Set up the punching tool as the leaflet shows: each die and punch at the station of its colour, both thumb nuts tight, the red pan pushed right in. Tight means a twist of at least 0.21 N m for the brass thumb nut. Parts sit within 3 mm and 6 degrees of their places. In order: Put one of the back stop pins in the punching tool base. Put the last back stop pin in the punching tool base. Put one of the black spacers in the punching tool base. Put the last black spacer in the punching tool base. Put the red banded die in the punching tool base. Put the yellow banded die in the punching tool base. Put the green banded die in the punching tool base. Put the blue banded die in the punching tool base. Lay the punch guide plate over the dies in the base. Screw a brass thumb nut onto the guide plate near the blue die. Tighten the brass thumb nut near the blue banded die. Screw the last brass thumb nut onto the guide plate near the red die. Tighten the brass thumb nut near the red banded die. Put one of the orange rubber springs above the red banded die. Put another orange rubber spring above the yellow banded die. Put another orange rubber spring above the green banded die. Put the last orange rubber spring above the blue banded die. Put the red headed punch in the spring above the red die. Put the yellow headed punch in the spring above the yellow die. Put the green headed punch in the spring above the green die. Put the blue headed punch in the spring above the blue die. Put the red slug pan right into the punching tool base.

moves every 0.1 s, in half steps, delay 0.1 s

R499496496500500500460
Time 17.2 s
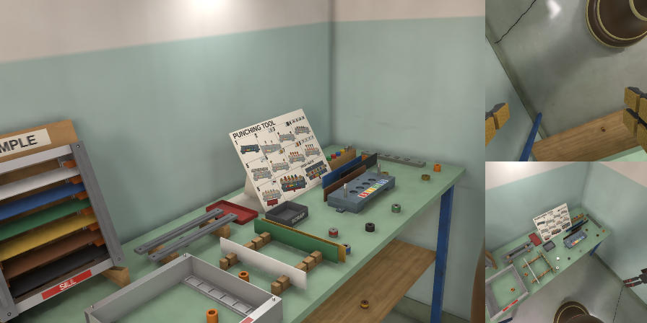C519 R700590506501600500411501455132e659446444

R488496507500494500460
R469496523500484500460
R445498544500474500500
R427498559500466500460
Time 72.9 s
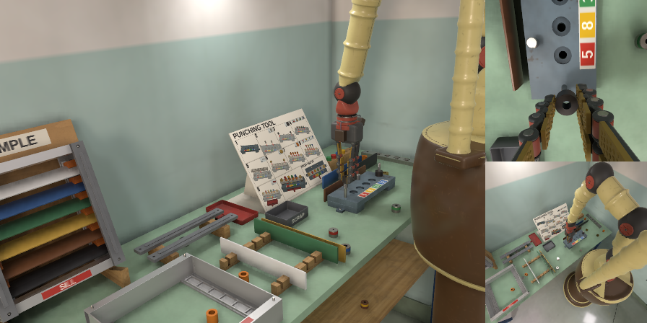C519 R574636595500600500574500432026e599468569

hold
hold
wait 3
R500498500
R496502499
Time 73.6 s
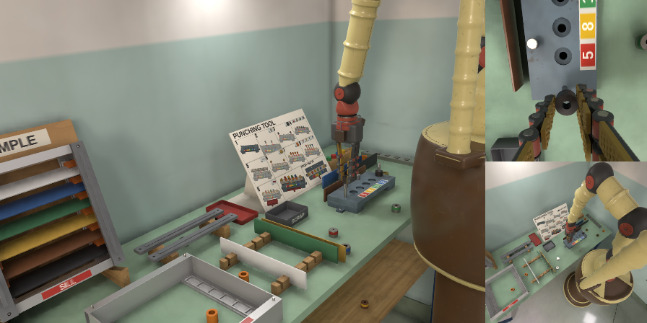C519 R574636596500600500574500432026e599468569

R498506499
R500508500
R502508499
R502506499
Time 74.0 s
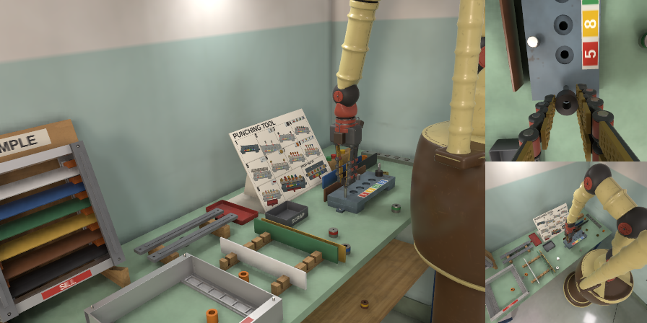C519 R573638596500600500574500432026e598470570

R504502499
hold
hold
hold
R502502499
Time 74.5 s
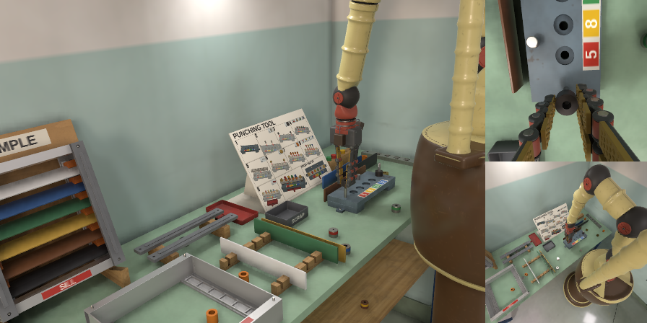C519 R574639596500600500574500432026e597471570

R502510499
R503522497
R504530499
R502532499
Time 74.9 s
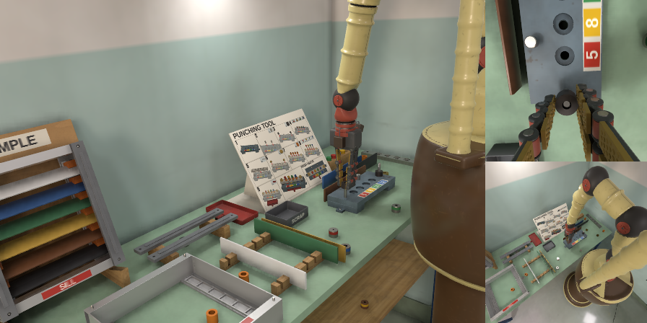C519 R574642596500600500574500432026e596473572

R502530499
R502522499
R504514499
hold
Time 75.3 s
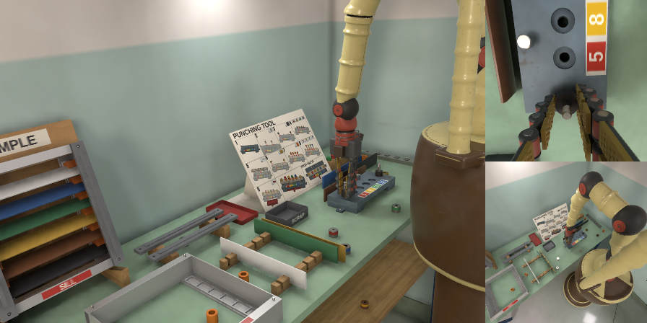C519 R574650596500600500574500432026e593479574

hold
R501498498500500500516
hold
R502498499
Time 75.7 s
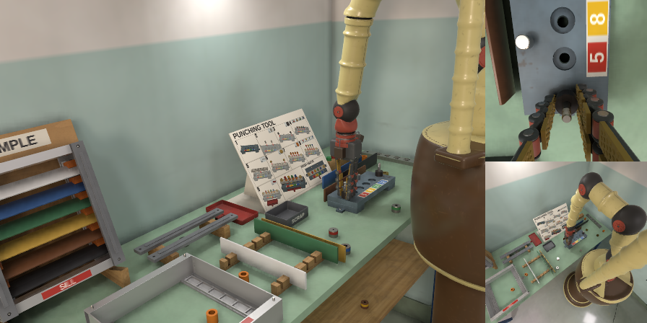C519 R574650596500600500574500432026e593480575

hold
hold
hold
hold
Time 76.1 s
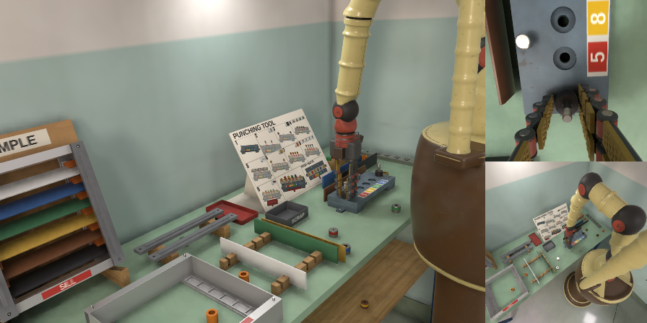C519 R573650596500600500574500432036e593480575

hold
hold
hold
R504476499
R503452497
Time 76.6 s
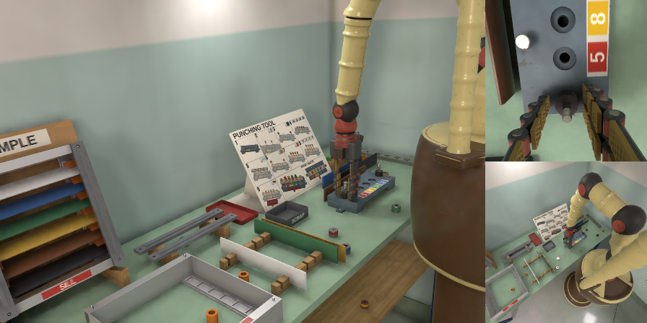C519 R574650596500600500574500432043e593480575

R501426498
R499416488
R485434460
R472466427
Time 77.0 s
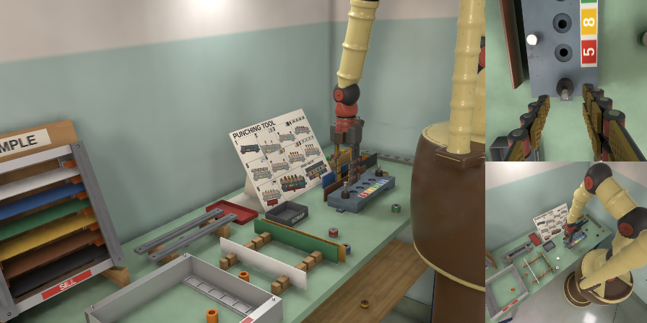C519 R573635594499600501574501432043e598469569

R463490408
R462496405
R464498404
R466498404
